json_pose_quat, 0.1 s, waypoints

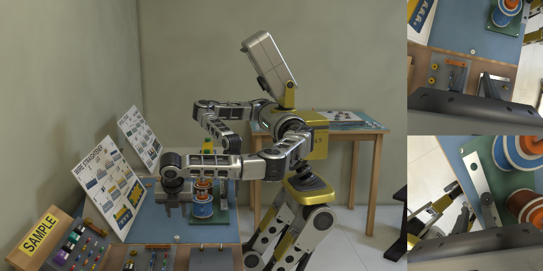R 271 98 71, 0 0 -100, 94 -33 0, 29. L 501 379 148, -7 -41 -91, -99 17 0, 35. Base. Camera 555 1540 733, -12 -95 -28, -99 13 -2
{"right": {"position": [0.271, 0.098, 0.071], "rotation": [0.002, 0.815, 0.579, 0.000], "gripper": 0.029}, "left": {"position": [0.501, 0.379, 0.148], "rotation": [0.165, 0.630, -0.746, 0.138], "gripper": 0.035}, "base": [0.000, 0.000, 0.000]}

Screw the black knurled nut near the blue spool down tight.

{"right": {"position": [0.269, 0.110, 0.071], "rotation": [-0.003, 0.814, 0.580, 0.007]}, "left": {"position": [0.500, 0.380, 0.148]}}
